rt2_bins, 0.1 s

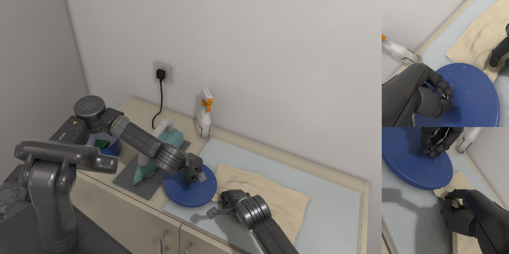R 477 -178 8, 2 1 -100, 76 65 2, 0, tips 33 78 94, 28 110 121, 5 40 64, -10 38 59, -22 37 55. L 494 -12 42, 0 0 -100, -100 0 0, 8, tips 15 -36 125, 22 -55 126, 4 -63 125, -12 -54 122, -27 -55 109. Camera -12 -327 836, 62 41 -68, 58 -81 4

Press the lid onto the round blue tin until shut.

0 128 128 128 128 128 128 255 128 128 128 129 129 127 128 128 128 128 128 128 128 128 128 128 129 128 128 128 128 255 129 124 126 128 130 127 128 129 127 128 128 128 128 128 128
